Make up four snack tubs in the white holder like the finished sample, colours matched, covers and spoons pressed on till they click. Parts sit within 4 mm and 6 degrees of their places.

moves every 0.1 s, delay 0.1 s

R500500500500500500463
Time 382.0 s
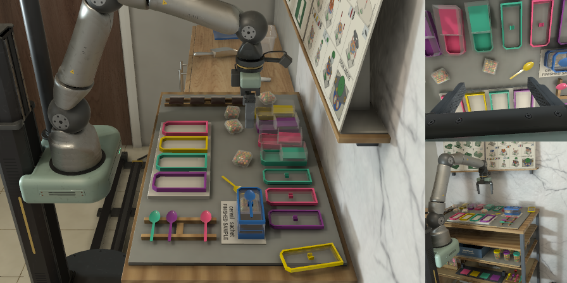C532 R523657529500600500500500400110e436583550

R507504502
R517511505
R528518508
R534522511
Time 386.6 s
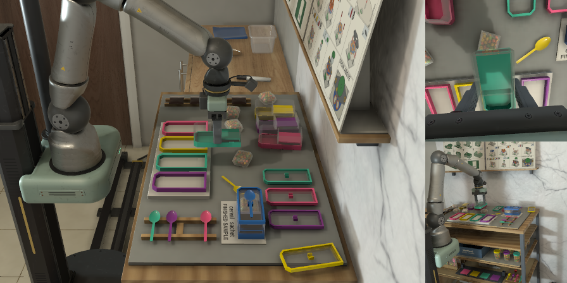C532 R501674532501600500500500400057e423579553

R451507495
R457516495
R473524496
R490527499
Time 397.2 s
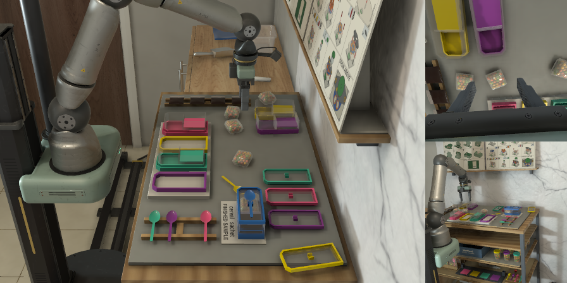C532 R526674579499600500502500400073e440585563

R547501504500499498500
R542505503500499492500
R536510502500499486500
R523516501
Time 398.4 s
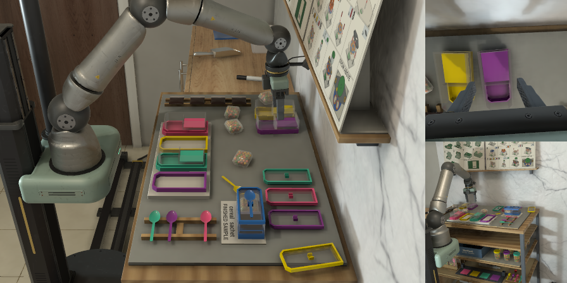C532 R550685581506600500505500400073e460598565

R499516499
R499516500500500501500
R499515501
R500509501
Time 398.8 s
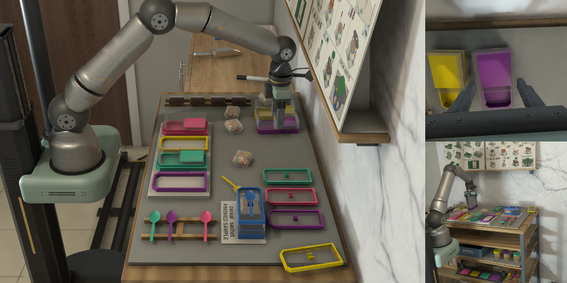C532 R550691580500600500505500400073e465603565

R500503500
hold
hold
R500499500500500500482
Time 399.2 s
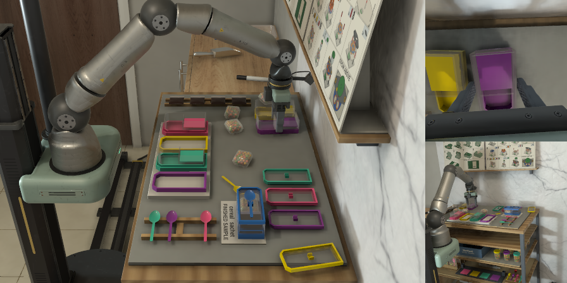C532 R550694580500600500505500400073e466603565

hold
hold
hold
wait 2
R501486500500500499500
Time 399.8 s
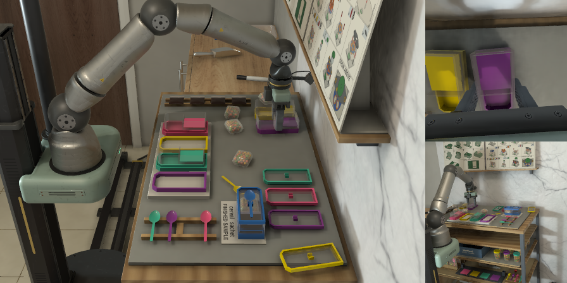C532 R549693580500600500505500400057e466603565

R501472500500500496500
R502468500500500490500
R501472498500500487500
R492473490500500495500
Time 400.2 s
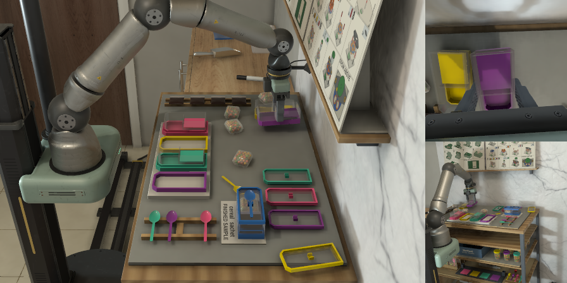C532 R550684580508600500505500400057e461598565

R480474481500501505500
R471485472500501510500
R464495466500501510500
R462500462500500507500
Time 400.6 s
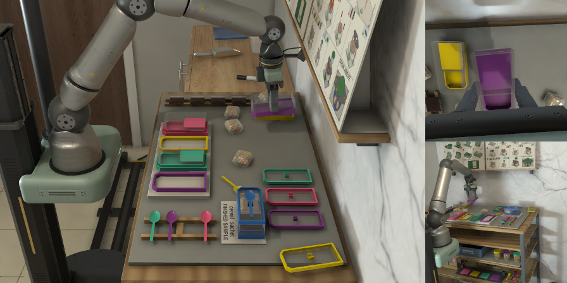C532 R543674573506600500504500400057e453592562

R461500462500500503500
R462500462500501500500
R462500461500501500500
R462500460
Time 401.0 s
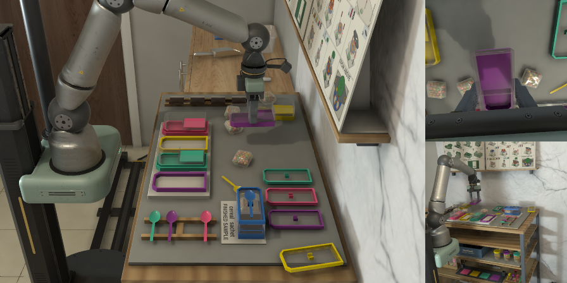C532 R528674558500600500504500400057e441585556

R462500461500501501500
R462499462
R462499461500501500500
R462500461
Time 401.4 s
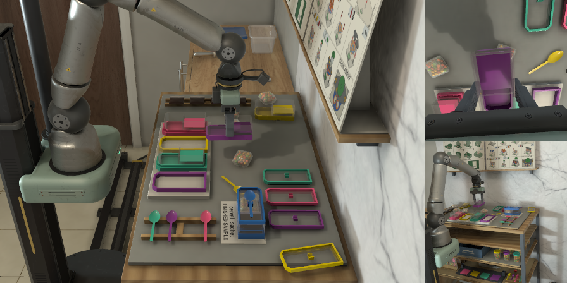C532 R509674538500600500502500400057e427580553

R462500461499501500500
R462500461
R462501462500501501500
R464507463
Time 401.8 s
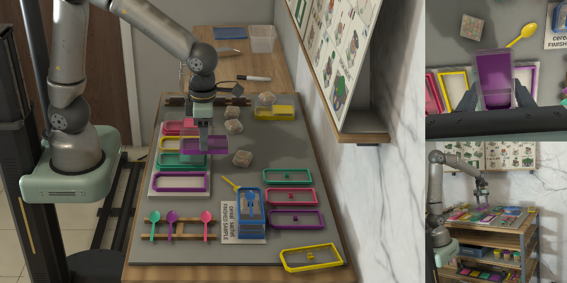C532 R493674521501600500501500400057e416577552

R468514467500501500500
R480524479
R492528491
R499520498
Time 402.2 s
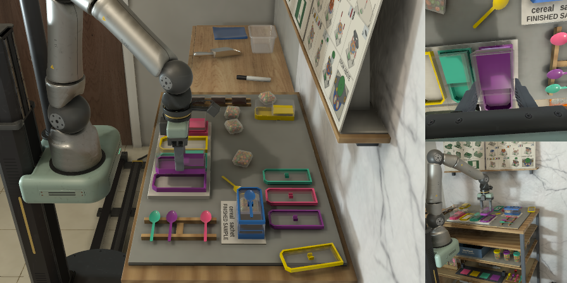C532 R480680507501600501500501400057e414577550

hold
hold
hold
hold
R500505500
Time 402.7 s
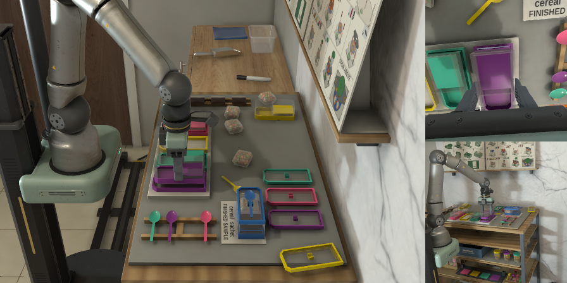C532 R479685507500600500500500400057e416577549

R499510500
R499512500
R500510500
R500506500
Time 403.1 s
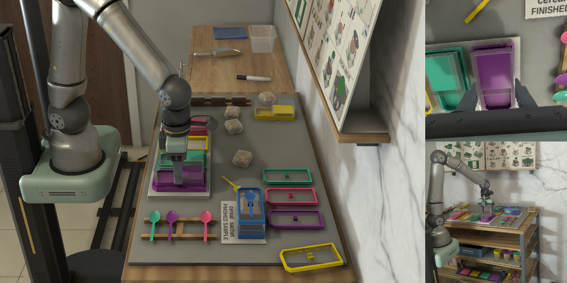C532 R479689507500600500500500400057e418578548

R500502500500500500520
hold
hold
hold
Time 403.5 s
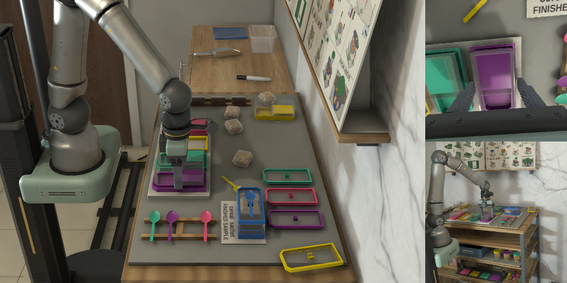C532 R479690507500600500500500400077e419578548

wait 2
R500483501
R502466503
R509461512
R518468523
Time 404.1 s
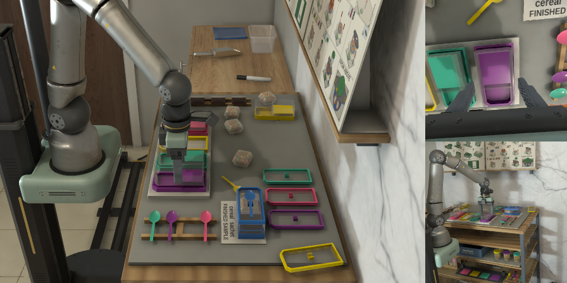C532 R479683507501600500500500400077e415577550

R526481534500501501500
R531493541500501500496
R534500544500501500500
R533501544
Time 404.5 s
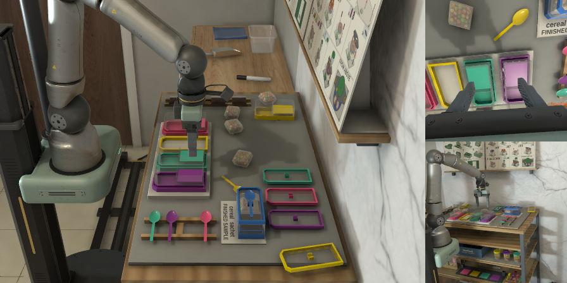C532 R490674521500600500499500400073e414577553

R534501544
R533500543500501500500
R533500543
R534500544
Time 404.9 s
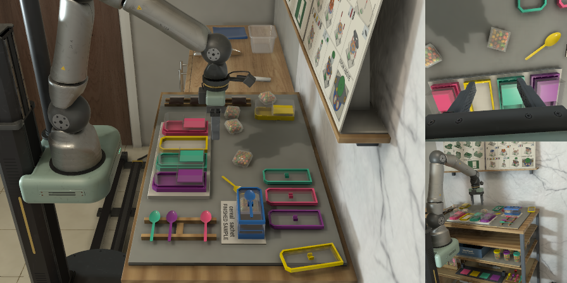C532 R502674538500600500498500400073e423578554

R533500544501501499500
R533500543
R533501543500501500500
R533501544
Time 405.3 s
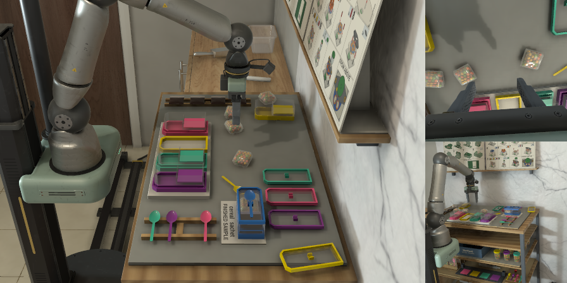C532 R519674560500600500496500400073e435582557

R533500544
R533500543500501499500
R534500543
R534501543501501497500
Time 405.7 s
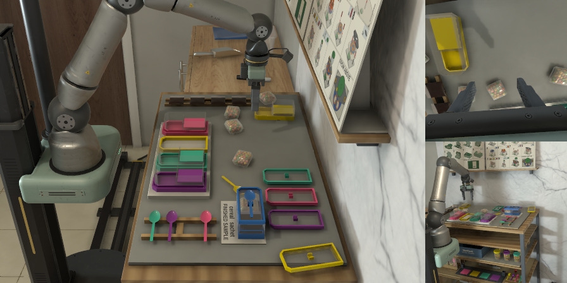C532 R533674580500600499495499400073e448589563

R535504543501501491500
R533508539500500486500
R523517527
R511523513500500499500
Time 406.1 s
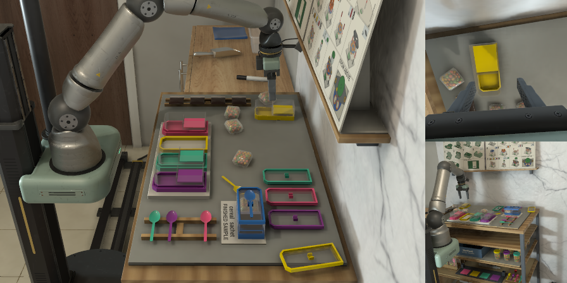C532 R548676598511599500494500400073e458597572

R504517504
hold
hold
hold
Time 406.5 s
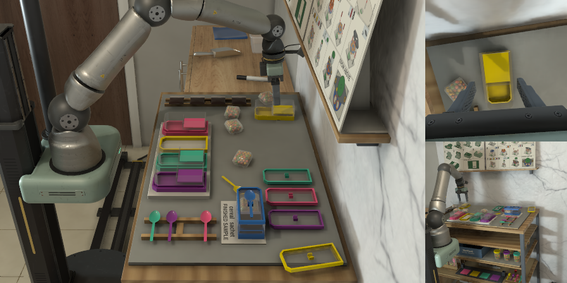C532 R551682602512599500494500400073e461600574

R499508499500500506500
R497515498500500511500
R498519498500499509500
R498516500
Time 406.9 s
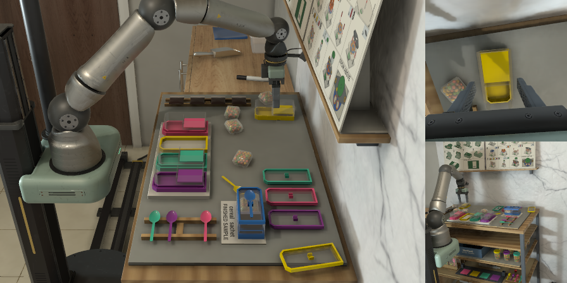C532 R550686602503600499494500400073e465604574

R499516500500500501500
R500515500
R501509500
R500503500
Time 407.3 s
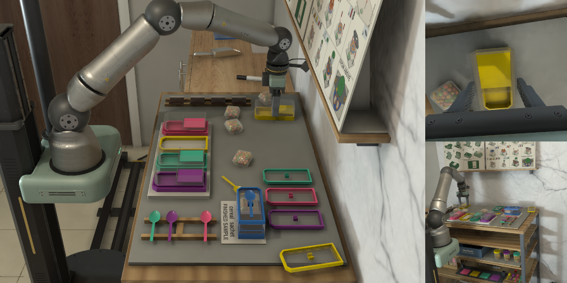C532 R550693601500600500494500400073e468607574

hold
hold
R500500500500500500482
hold
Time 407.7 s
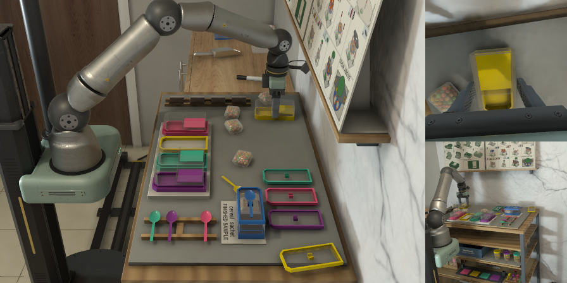C532 R550693601500600500494500400073e468607574

hold
hold
hold
hold
R500486500500500499500
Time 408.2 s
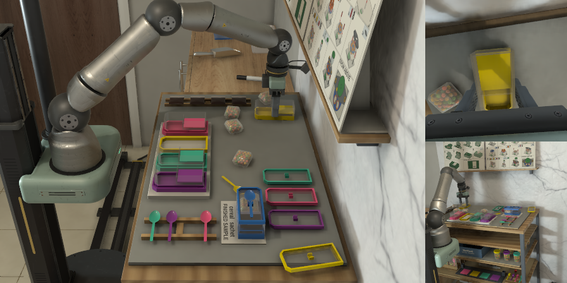C532 R550693601500600500494500400057e468607574

R501472500500500497500
R502468500500500491500
R502472499500500487500
R492473494500500494500
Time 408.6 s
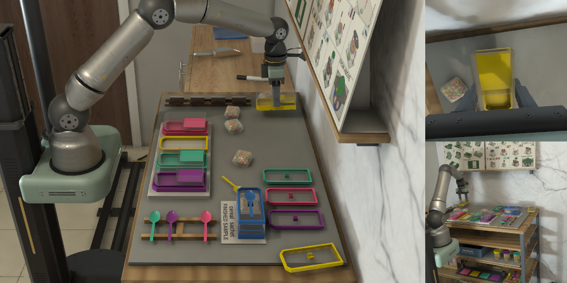C532 R550683601509600500495500400057e463602574

R480474487500500504500
R470484480500499510500
R462494476500499510500
R459500473500499506500
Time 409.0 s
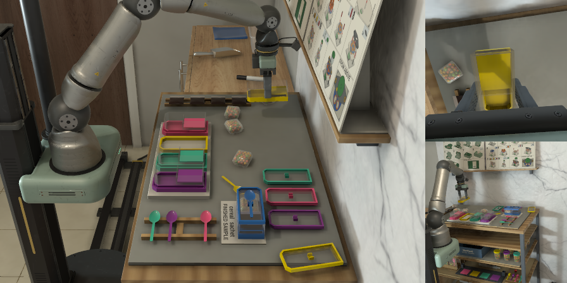C532 R540674595504600500495500400057e455594570

R456500471
R456500470
R456500469500499501500
R456499469
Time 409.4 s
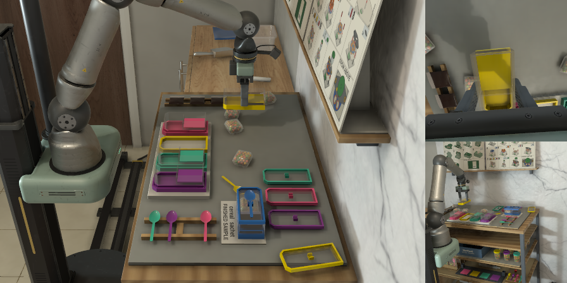C532 R522674582501600500496500400057e440585564

R456499470
R456500470
R456500470500499500500
R456500469
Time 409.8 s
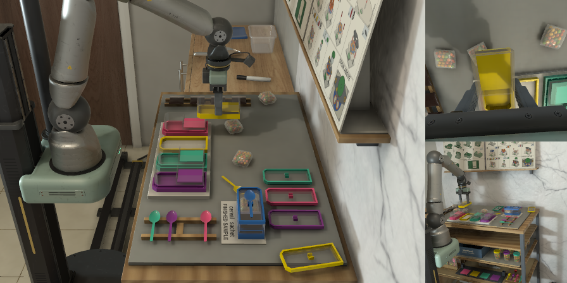C532 R502674568501600500497500400057e422578560

R456501470500499501500
R459507472
R464515475499499501500
R477524484
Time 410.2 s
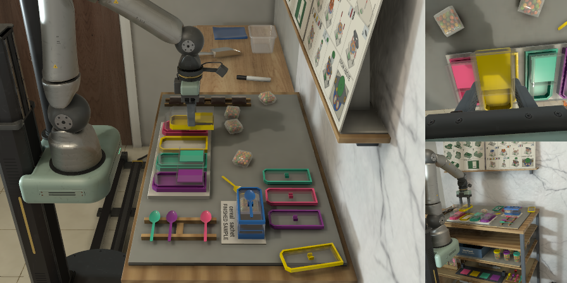C532 R484676555500600500499500400057e405575558

R490528493
R498519499500500500500
R500507500
hold
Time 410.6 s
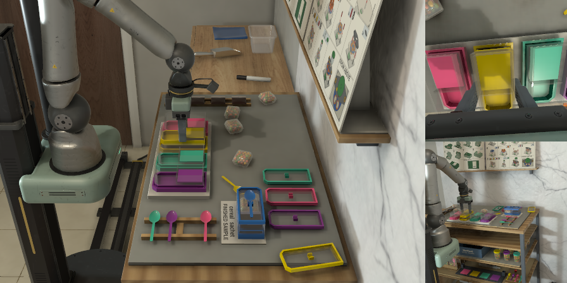C532 R479686552500600500499500400057e405575558

hold
hold
hold
R500505500
R500510500
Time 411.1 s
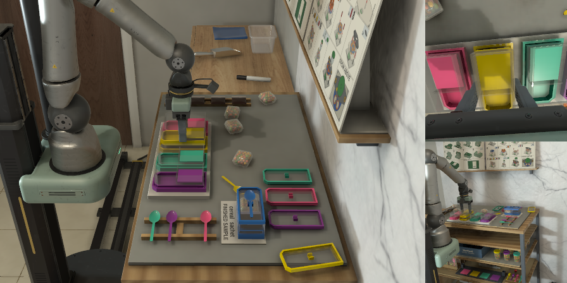C532 R480686552500600500499500400057e405575558

R500511500
R500510500
R500506500
R500502500500500500520
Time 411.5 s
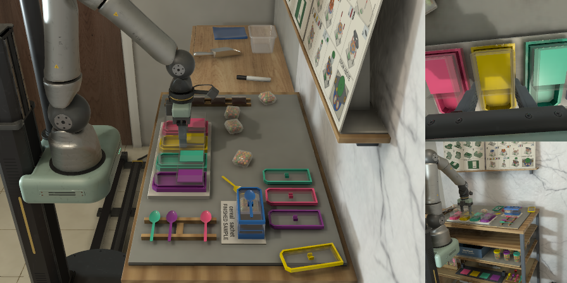C532 R480690552500600500499500400057e408576558

hold
hold
hold
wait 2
R500483500
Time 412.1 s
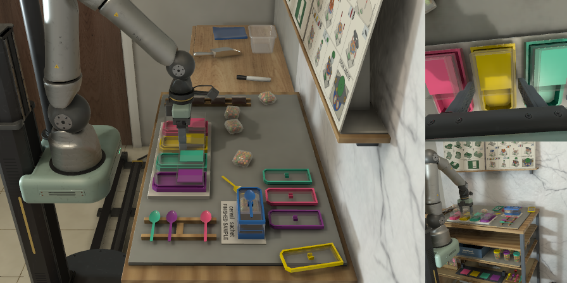C532 R480691552500600500499500400077e409576557

R502466499
R513462495500503500500
R527468489500507501500
R539481483500510501500
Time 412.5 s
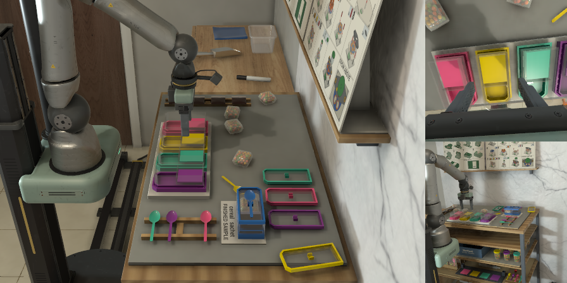C532 R482679551501600500498500400077e403575558

R546494479500511500478
R550501478500512500500
R550501479500512500500
R550504479500512499500
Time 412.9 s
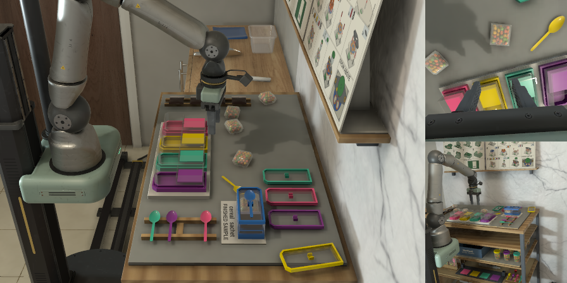C532 R504674542499600500479500402055e420578556

R546509480500511499500
R531519486500508500500
R516526493500504500500
R505518498
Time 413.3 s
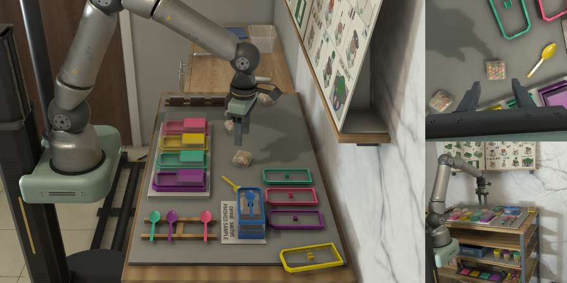C532 R521680535499600500465500406055e439584552

R501506500
R500500501499500499500
hold
hold
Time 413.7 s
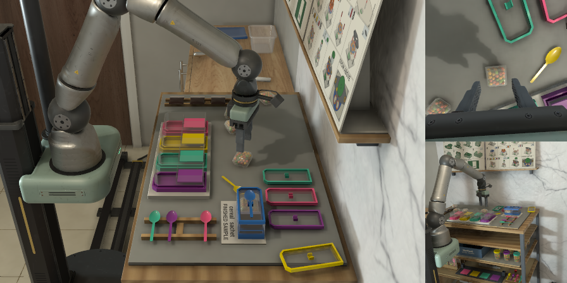C532 R521683535500600500465500406055e442586552

R499509499
R499518500
R500520500e507504494
R500516500e506504495
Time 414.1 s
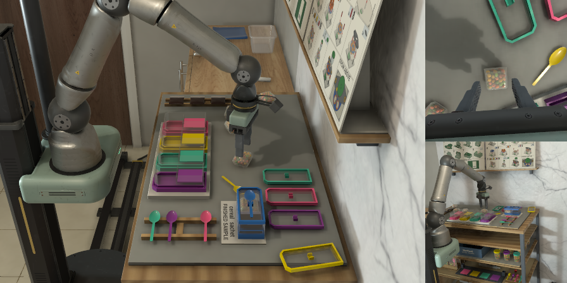C532 R521688535500600500465500406055e443586552

R500509499
R500503501
hold
hold
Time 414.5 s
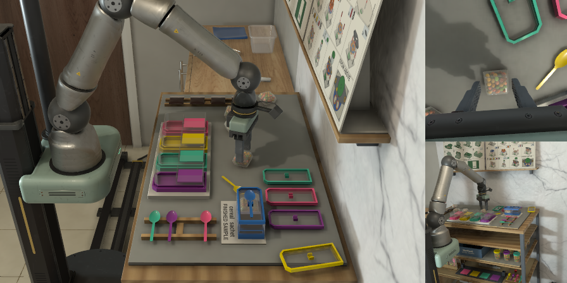C532 R521691535500600500465500406055e444587551

R500500500500500500497
R500500500500500500496
R500500500500500500497
hold
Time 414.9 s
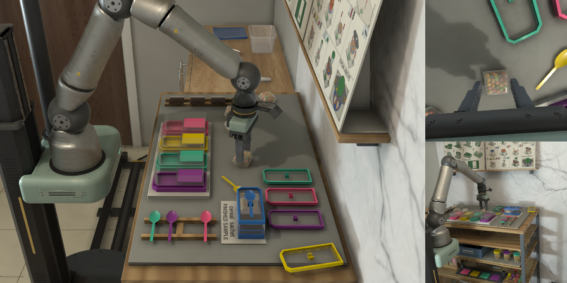C532 R521691535500600500465500406049e444587551

R500500500500500500497
hold
R500500500500500500497
hold
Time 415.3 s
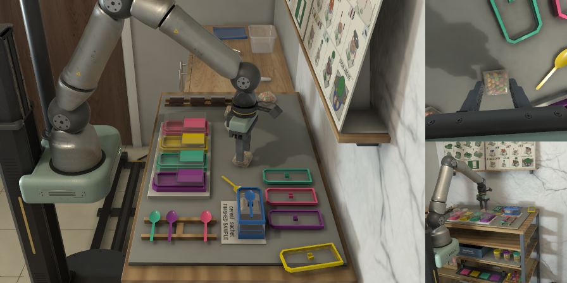C532 R521691535500600500465500406043e444587551

R500500500500500500497
hold
R500500500500500500497
hold
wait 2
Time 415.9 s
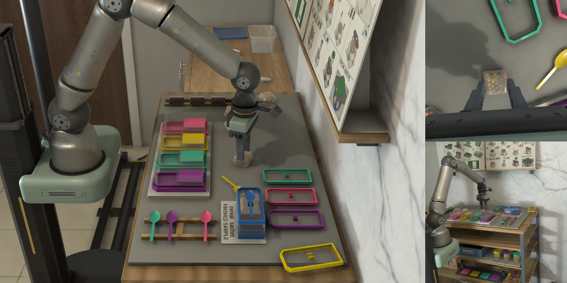C532 R521691535500600500465500406038e444587551

R500484500500500500497
R498468499500500500496
R491460495500498500508
R482463489500496500500
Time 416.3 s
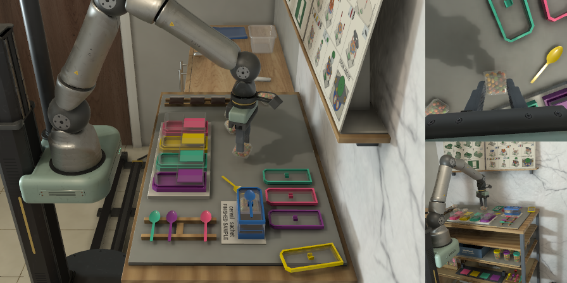C532 R520682535500600500465500406037e441586551

R469477483500494500500
R459492478500492501500
R456499476500491501500
R455500476500491501500
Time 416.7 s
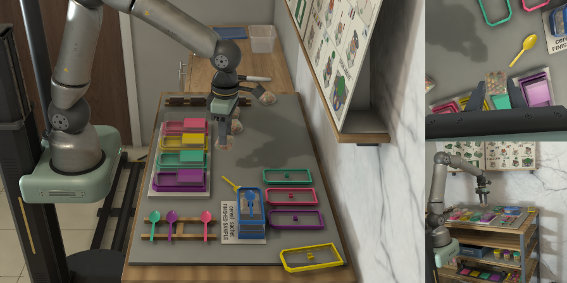C532 R506674526500600500475500403037e428580551

R455500476500491500500
R455500475500491500500
R455500476500491501500
R457500476500491501500
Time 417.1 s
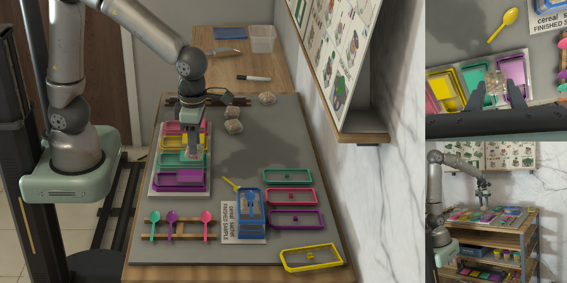C532 R486674515500600500489500401037e414577552

R464502480500492501500
R473504485500494500500
R485504492
R495501498
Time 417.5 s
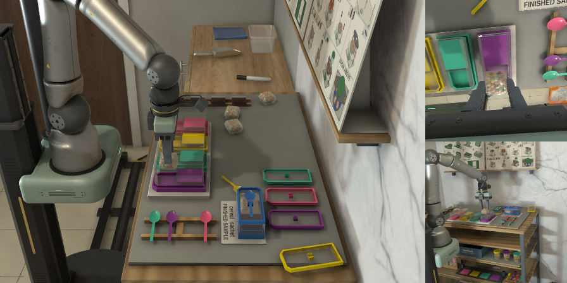C532 R472675507500600500500500400037e406576553

hold
hold
R500507500
R500515500
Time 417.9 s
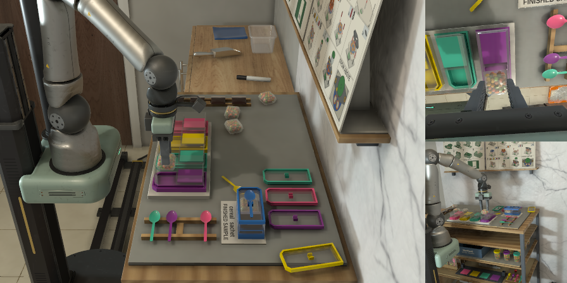C532 R472676507500600500500500400037e405576553

R500518500
R500515500
R500509500
R500503500500500500517
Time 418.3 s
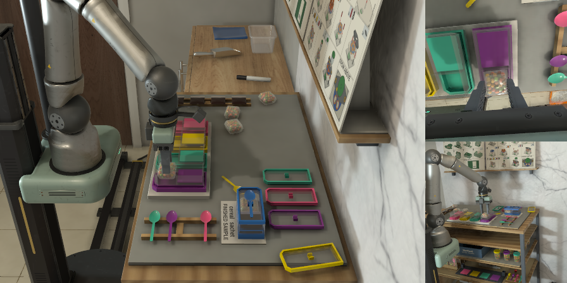C532 R472683507500600500500500400037e409576552

hold
hold
hold
R500500500
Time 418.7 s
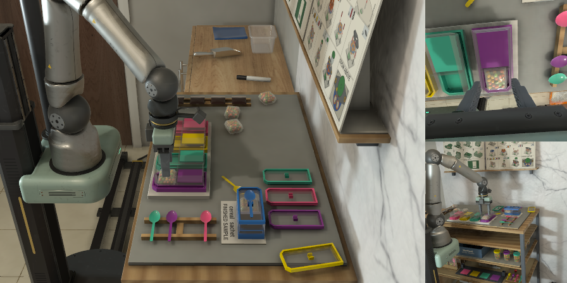C532 R472683507500600500500500400054e409576552

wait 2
R503486505500499500500
R508473512500498500500
R516477525499497500500
R524489537500495500500
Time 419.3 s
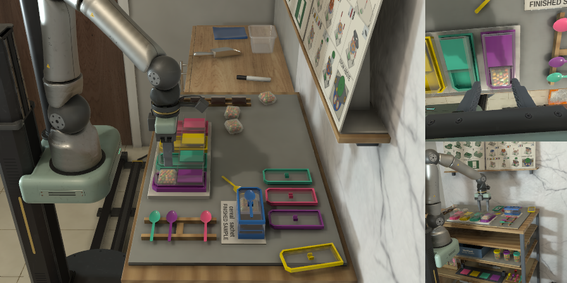C532 R474676511500600500502500400054e406576553

R528497543500494500500
R528500544500494500500
R528500544501494500500
R528500544501494500500
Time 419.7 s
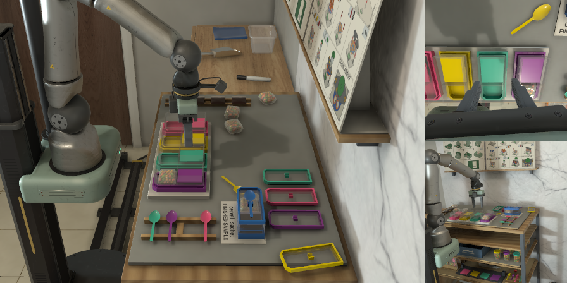C532 R486674530500600499510499401054e408576555

R528500544500494500500
R529500544500493500500
R528500543501493500500
R528501543501494500500
